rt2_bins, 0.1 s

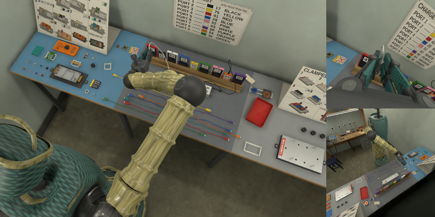R 851 112 1052, 95 16 -27, 22 -95 23, 12. Base. Camera 183 -372 2242, 33 19 -93, 51 -86 0

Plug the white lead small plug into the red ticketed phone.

0 145 137 129 140 119 126 255 128 128 128
